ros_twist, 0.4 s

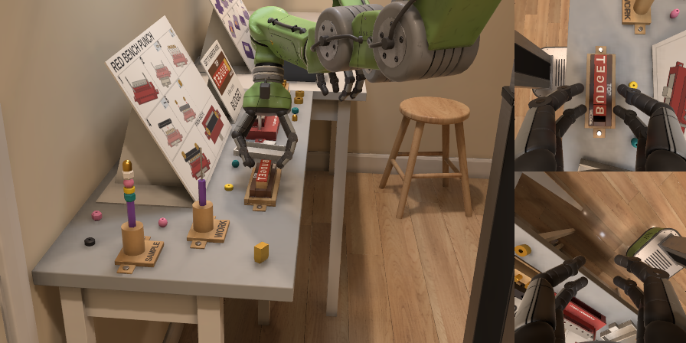R 188 -578 76, 0 0 -100, -67 74 0, 41, tips 18 -28 147, 18 29 147, -18 28 147, -18 -28 146. L 344 -189 52, 0 44 -90, 100 -4 -1, 48, tips 18 32 146, 18 -32 147, -18 -29 146, -18 29 146. Base. Camera 275 968 542, 7 -91 -40, -100 -7 0

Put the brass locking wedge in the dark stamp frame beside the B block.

right_twist: {linear: {x: 0.000, y: 0.000, z: 0.000}, angular: {x: 0.00, y: 0.00, z: 0.00}}
right_gripper: {position: 0.040}
right_thumb: {thumb_x: 0.000, thumb_y: 0.000, thumb_z: 0.000}
right_index: {index_x: 0.000, index_y: 0.000, index_z: 0.000}
right_middle: {middle_x: 0.000, middle_y: 0.000, middle_z: 0.000}
right_ring: {ring_x: 0.000, ring_y: 0.000, ring_z: 0.000}
left_twist: {linear: {x: -0.001, y: 0.012, z: 0.043}, angular: {x: 0.00, y: 0.00, z: 0.03}}
left_gripper: {position: 0.043}
left_thumb: {thumb_x: 0.000, thumb_y: -0.002, thumb_z: 0.000}
left_index: {index_x: 0.000, index_y: 0.003, index_z: 0.000}
left_middle: {middle_x: 0.000, middle_y: 0.003, middle_z: 0.001}
left_ring: {ring_x: 0.000, ring_y: -0.003, ring_z: 0.001}
cmd_vel: {linear: {x: 0.000, y: 0.000}, angular: {z: 0.000}}
